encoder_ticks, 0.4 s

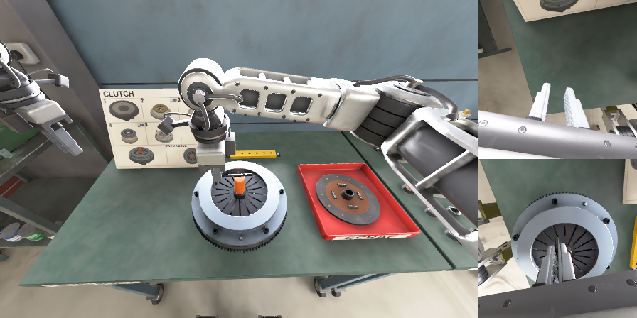R joints 88 6 -82 97 -91 98 -4, 365 52 195, 0 0 -100, 100 8 0, 5. L joints 85 73 -71 95 -90 105 1, 419 419 233, -1 0 -100, -34 -94 1, 24. Torso joints 468. Base. Head 0 45. Camera 121 0 494, 71 0 -71, 0 -100 0
3052,2115,1111,3146,1016,3159,2001,5,3012,2884,1245,3127,1025,3239,2061,24,468,0,0,2048,2049,2560

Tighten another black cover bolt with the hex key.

3052,2108,1110,3251,1026,3158,1553,0,3012,2884,1245,3128,1025,3239,2061,24,468,0,0,2048,2049,2560
